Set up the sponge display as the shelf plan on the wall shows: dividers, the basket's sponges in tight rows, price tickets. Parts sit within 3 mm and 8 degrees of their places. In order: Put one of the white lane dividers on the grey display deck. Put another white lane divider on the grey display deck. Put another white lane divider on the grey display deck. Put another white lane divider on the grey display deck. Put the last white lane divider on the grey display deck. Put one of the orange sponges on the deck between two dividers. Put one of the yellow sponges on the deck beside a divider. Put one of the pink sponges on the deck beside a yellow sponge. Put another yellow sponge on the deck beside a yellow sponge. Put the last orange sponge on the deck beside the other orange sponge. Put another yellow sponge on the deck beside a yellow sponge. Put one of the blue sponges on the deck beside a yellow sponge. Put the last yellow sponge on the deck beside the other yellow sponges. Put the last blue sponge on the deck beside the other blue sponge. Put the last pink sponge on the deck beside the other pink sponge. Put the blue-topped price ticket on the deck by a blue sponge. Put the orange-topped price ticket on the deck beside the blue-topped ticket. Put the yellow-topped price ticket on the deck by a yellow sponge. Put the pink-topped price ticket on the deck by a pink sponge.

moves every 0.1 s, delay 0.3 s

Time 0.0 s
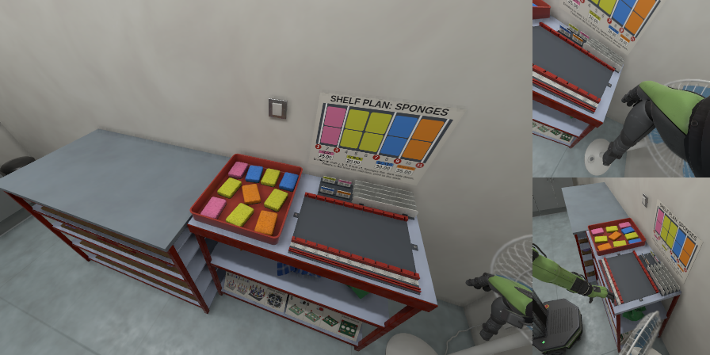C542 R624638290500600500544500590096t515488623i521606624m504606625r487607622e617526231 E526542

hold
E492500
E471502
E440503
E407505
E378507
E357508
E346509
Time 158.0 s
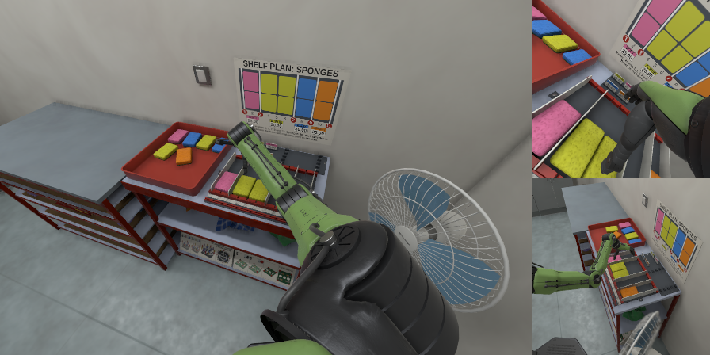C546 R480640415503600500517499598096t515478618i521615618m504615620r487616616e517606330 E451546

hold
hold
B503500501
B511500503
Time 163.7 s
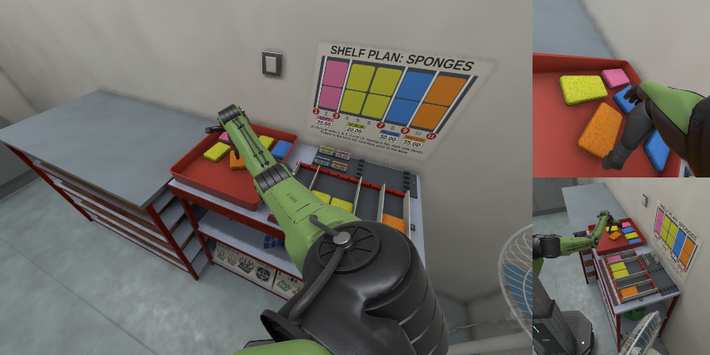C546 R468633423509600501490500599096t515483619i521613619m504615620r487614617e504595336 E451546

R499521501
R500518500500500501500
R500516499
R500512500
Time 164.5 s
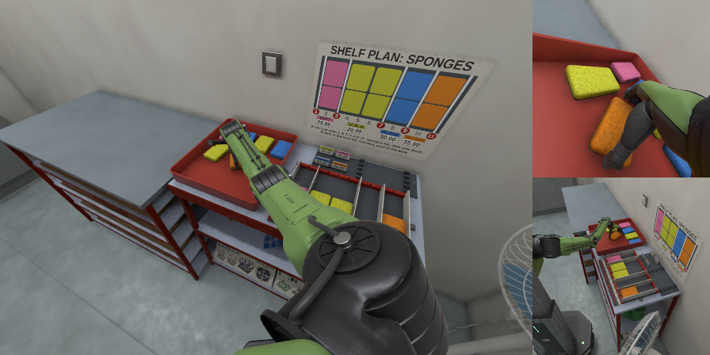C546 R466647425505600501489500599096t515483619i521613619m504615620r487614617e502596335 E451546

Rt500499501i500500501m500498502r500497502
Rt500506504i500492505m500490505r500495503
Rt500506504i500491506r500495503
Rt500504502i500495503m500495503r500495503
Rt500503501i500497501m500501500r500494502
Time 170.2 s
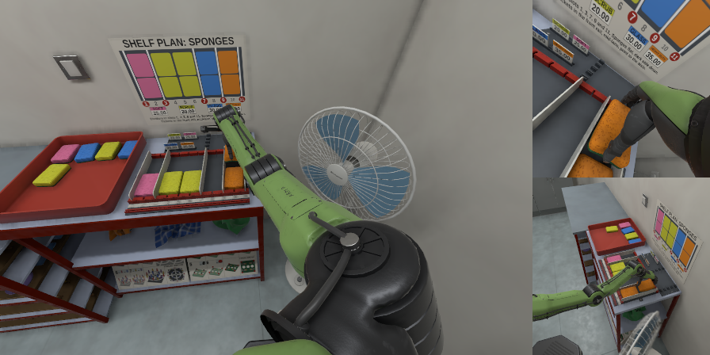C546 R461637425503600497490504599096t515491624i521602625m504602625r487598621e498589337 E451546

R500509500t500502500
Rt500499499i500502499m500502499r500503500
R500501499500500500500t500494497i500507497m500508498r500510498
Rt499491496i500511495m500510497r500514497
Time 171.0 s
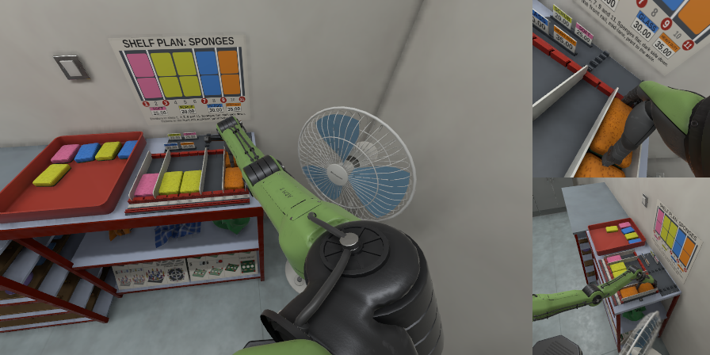C546 R462646425502600496490504599096t515485621i521606624m504609623r487608620e497590337 E451546

R500499500t500499499i500502498m500502499r500502498
R500497500i500502498
R500493500i501503497
R500489499i501504497
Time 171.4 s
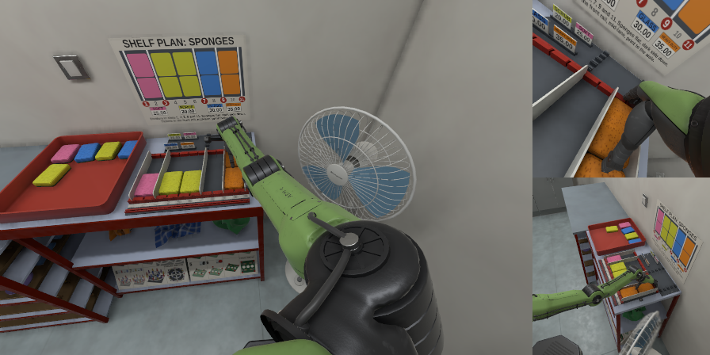C546 R462646425502600496490504599096t515480619i521613621m504614621r487614618e497590337 E451546

R500484497500500499500i501504497
R501479493500500498500i500504497
R501476489500500498500i500504497
R501480489i500504497
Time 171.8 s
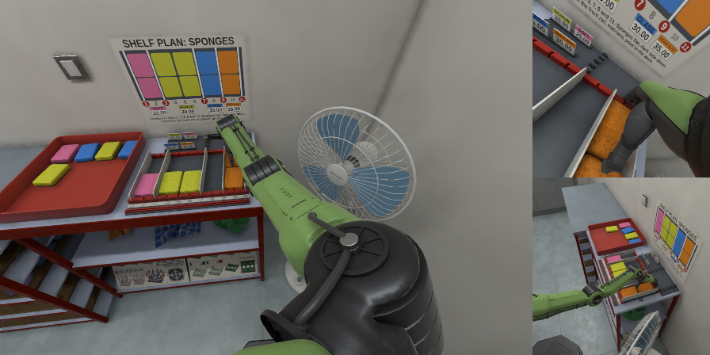C546 R462643425503600497490504599096t515479618i521611622m503616620r487616616e497590337 E451546

R501486492500500499500i500503497
R500492495i500503497
R500496498i500503497
R500499499i500504497
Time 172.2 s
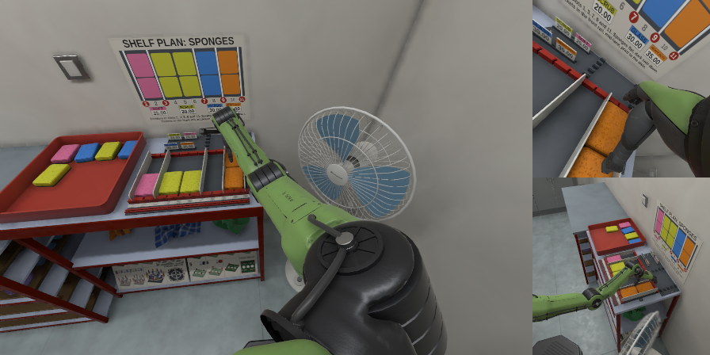C546 R462635421505600497490504599096t515479618i521612622m503616620r487616616e500594335 E451546

Ri500504497
R500500499500500500500i500504497
Ri501504497
Ri501504497
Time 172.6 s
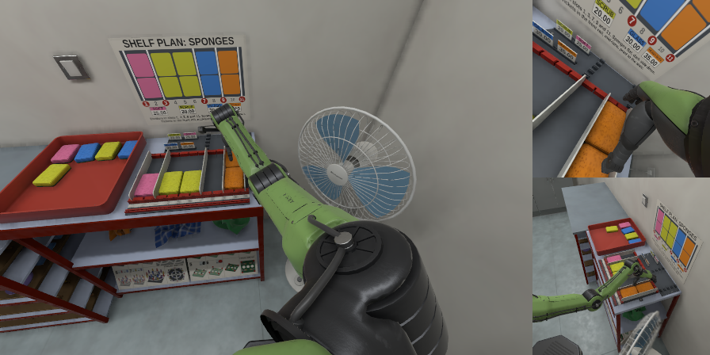C546 R462632420506600497490504599096t515479618i521611622m503616620r487616616e501595335 E451546

Ri500504497
R500499499i500504497
R499498494499501501500i500504497
R498498487499503501500i500504497
R498504478498504501500i500504497
R498511473496504500500i500503497
R499519477496503500500i501503497
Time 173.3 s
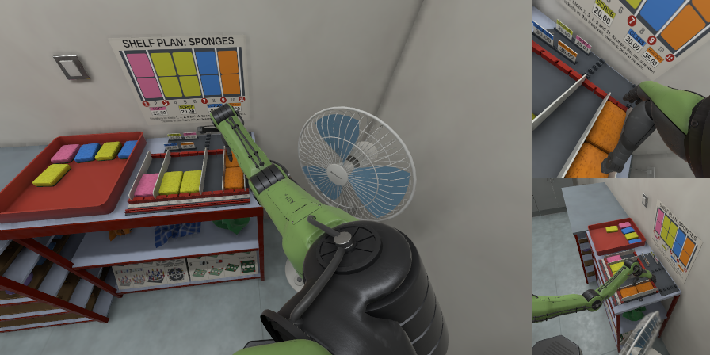C546 R462632419506600497491504600096t515479618i521612622m503616620r487616616e501596335 E451546

R500522485497502500500i501503497
R500520493498501500500i501504497
R500516498i500504497
R500511499i500504497
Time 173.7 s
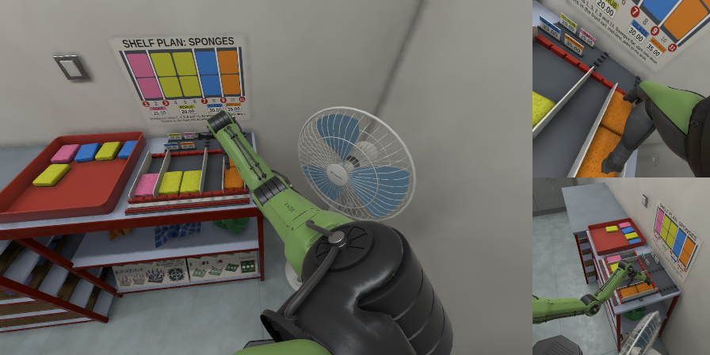C546 R461636410505600492496508600096t515479618i521611622m503616620r487616616e503603331 E451546

R500508499i500504497
R499503502i500504497
R499501503i500504496
R499498503i501505495
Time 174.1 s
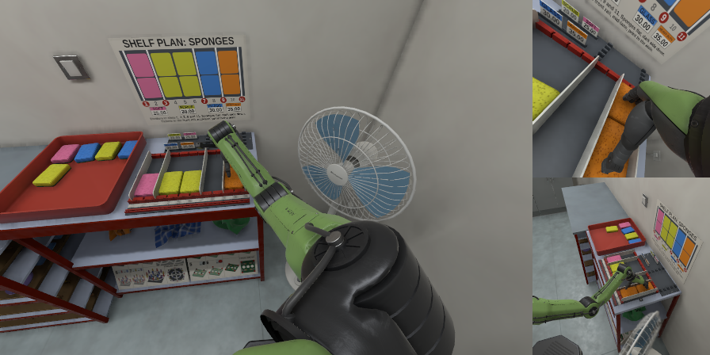C546 R462643407505599491497510600096t515479618i521611622m503616620r487616616e504606329 E451546

R499494501i501505494
R499485500i501503497
R499479500i500500501
R500479500
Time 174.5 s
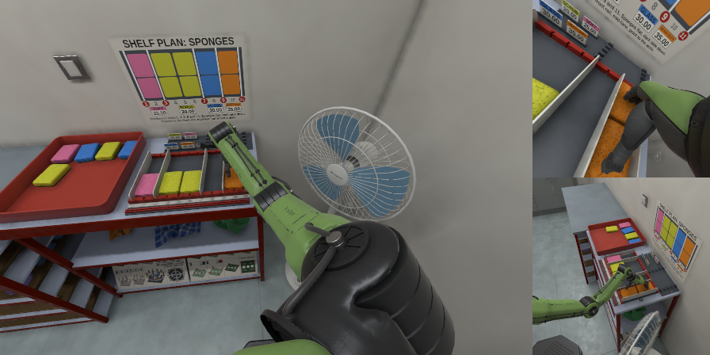C546 R462644408504599491497509600096t515479618i521614619m503616620r487616616e504605329 E451546

R500483500i499498502
R500490500
R500495500
R500498500
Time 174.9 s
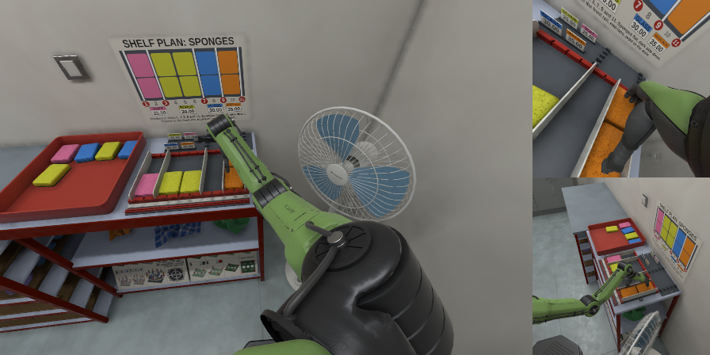C546 R461638408505599491497509600096t515479618i522617617m503616620r487616616e503603330 E451546

hold
hold
hold
R508495502500504500500
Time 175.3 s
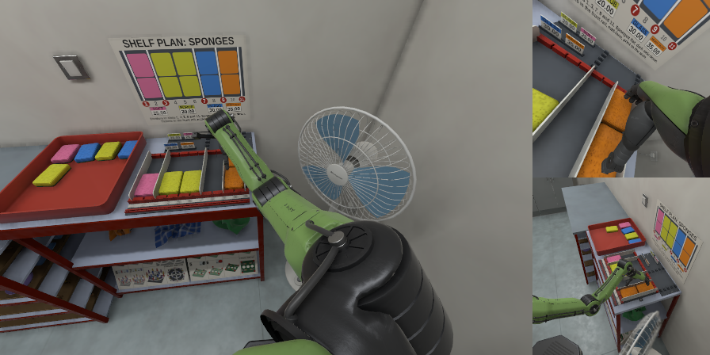C546 R461634408505599491497509600096t515479618i521615618m503616620r487616616e503602331 E451546

R517491505501508500500
R528491507501512501500
R535494506501516500500
R539495506501518500500
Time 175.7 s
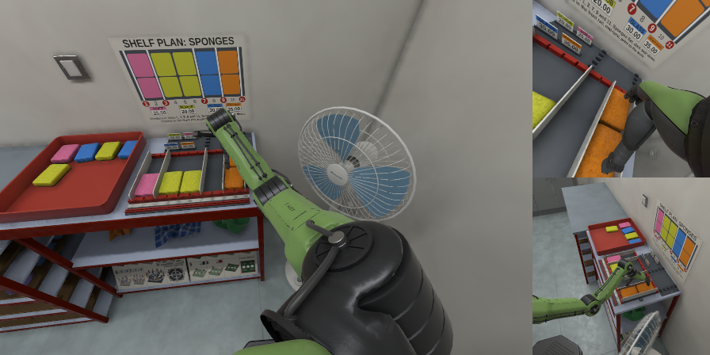C546 R462633409505599491499510600096t515479618i521615618m503616620r487616616e504602331 E451546

R539497505501517500500
R532497504501514500500
R523497502501510500500
R512497501500506500500
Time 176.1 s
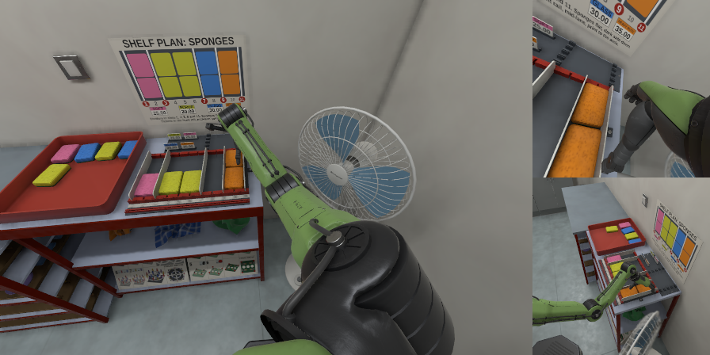C546 R478630412502600492524508597096t515479618i521615618m503616620r487616616e511602333 E451546

hold
hold
hold
R501500500 B502500502
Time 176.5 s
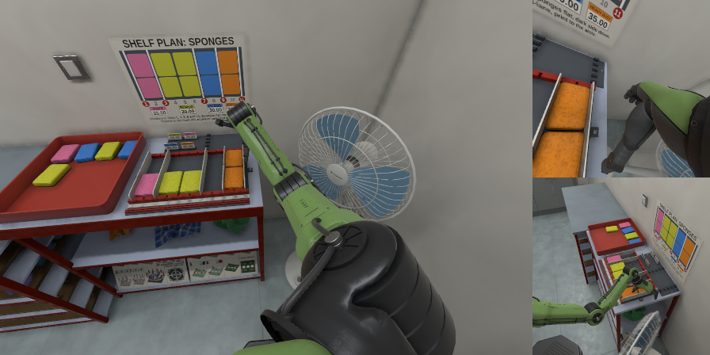C546 R485629413501600493536507593096t515479618i521615618m503616620r487616616e516601334 E451546

B508500508
B517500515
B527500520
B536500524
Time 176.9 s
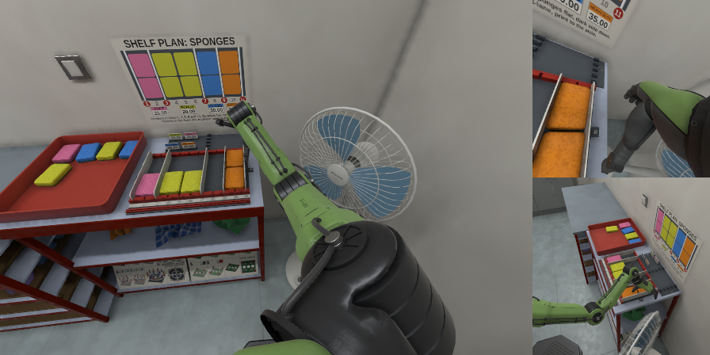C546 R486629413501600492536507593096t515479618i521615618m503616620r487616616e516601335 E451546

R498501500 B545500531
B552501539
B558501546
B562502552
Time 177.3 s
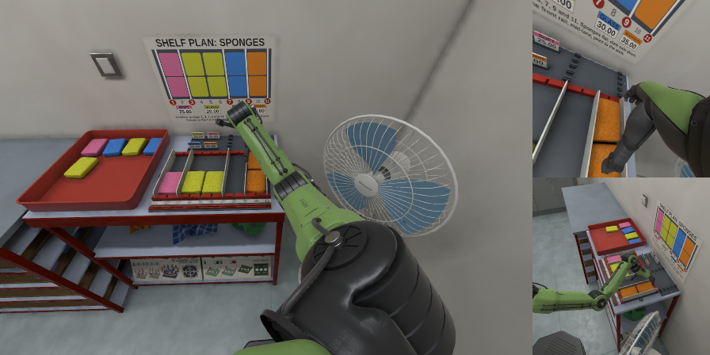C546 R486629413501600492536507593096t515479618i521615618m503616620r487616616e520601333 E451546

R498500500 B566502557
R498500500500499500500 B569502561
B571503564
B572503567
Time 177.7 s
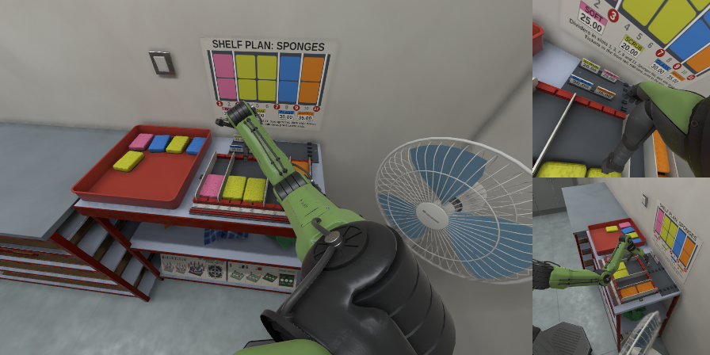C546 R485629413501600492536507593096t515479618i521615618m503616620r487616616e521601332 E451546

B571503565
B568503563
B564503561
B559502556
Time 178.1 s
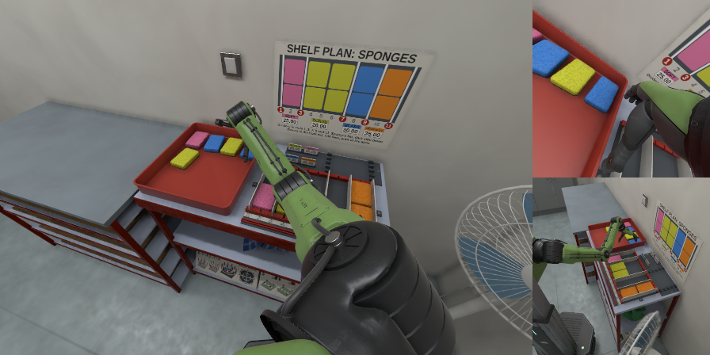C546 R485629413501600492535507593096t515479618i521615618m503616620r487616616e522601331 E451546

B554502550
R501499499 B547502545
B539501538
B530501528
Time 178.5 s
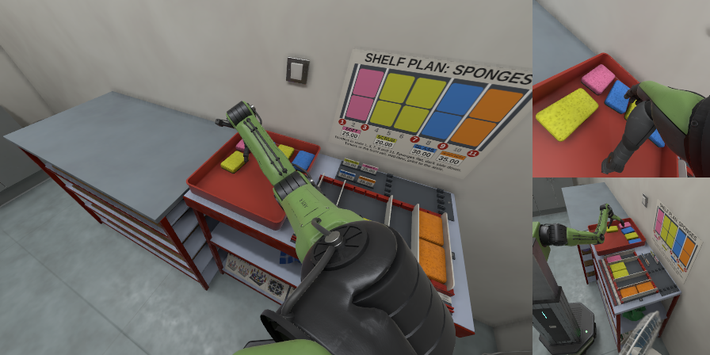C546 R485629413501600492535507593096t515479618i521615618m503616620r487616616e521601332 E451546

R503498498 B521500520
B512500512
hold
hold
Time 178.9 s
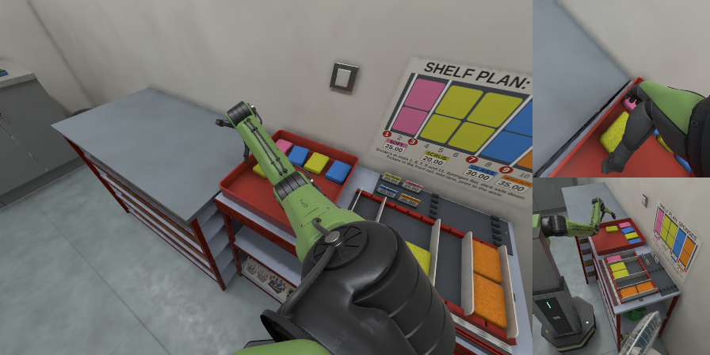C546 R486629413501600492535507593096t515479618i521615618m503616620r487616616e519601333 E451546

R501499500
R500499500500500500500
hold
hold
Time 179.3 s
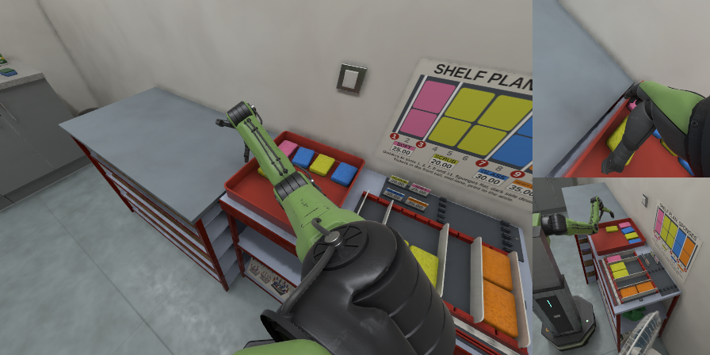C546 R486629413501600492535507593096t515479618i521615618m503616620r487616616e517601334 E451546

hold
hold
R507499499501504500500t500501500m501498500r500498502
R516498499502508500500t500503502i500498501
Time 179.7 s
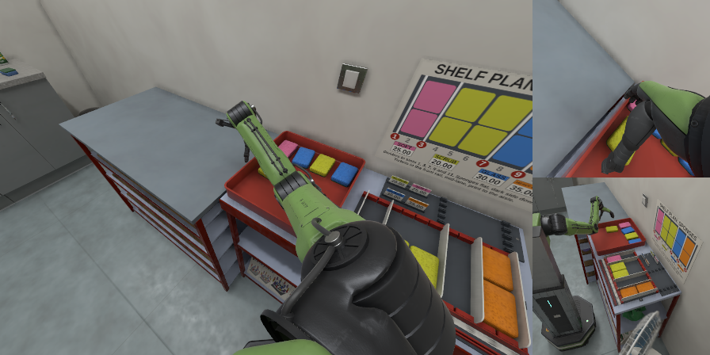C546 R486629413501600492535507593096t515479618i521615618m503616620r487616616e517601334 E451546

R526498498503513500500t500500501i501500500m500499500
R532500496503516499500t500502501i500499500m500499500
R534503494503517499500i500499500
R532506493503517499500t501500500i500499501m500500501
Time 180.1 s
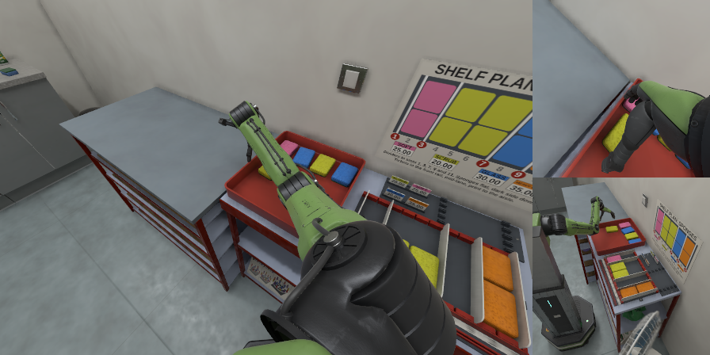C546 R490629413501600494543505590096t515480619i521614619m504614620r487615618e519601334 E451546

R523508495502512499500t500503501i500500501m500501500
R513508497501507499500i500501500
R506506498t500499500i500499501m500499501
R503503499500501500500
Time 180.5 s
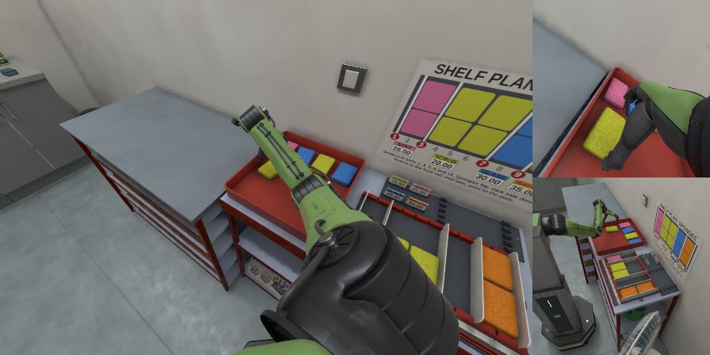C546 R504630410501600499563501578096t515481619i521614619m504614621r487614618e528602333 E451546

R501501500500501500500
hold
hold
hold
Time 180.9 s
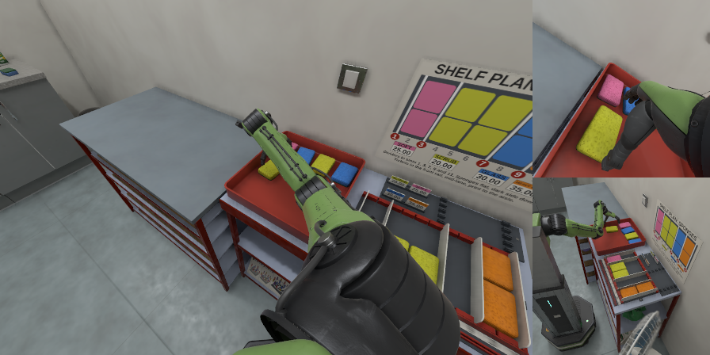C546 R506632410501600499566500575096t515482620i521613620m504614621r487614618e530603332 E451546

R498504501501499501500
R496509502
R495516503501499502500
R495520504502498502500
R497523502502499502500
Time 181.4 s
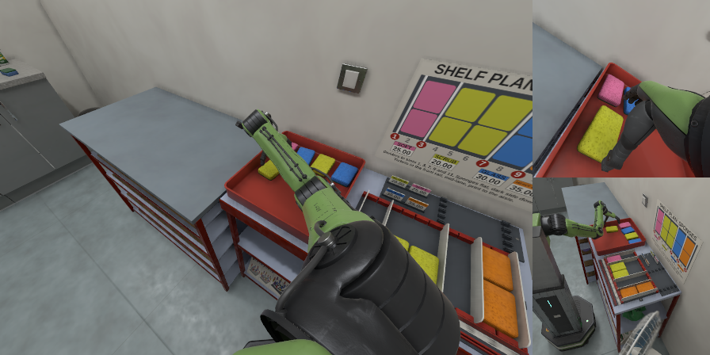C546 R506634410501600500566500575096t515481619i521613620m504613622r487614618e530603332 E451546

R499521501
R500518500501500501500
R500516500501499501500
R500512500
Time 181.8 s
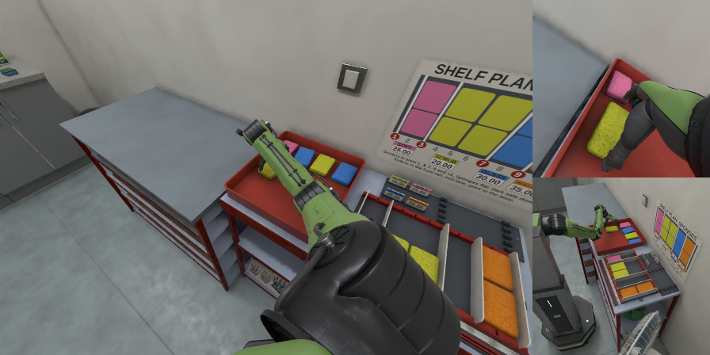C546 R504642412498600501565500576096t515481619i521613620m504613622r487614618e530606330 E451546

R500508500
hold
hold
Rt500504502i500494503m500495502r500495503
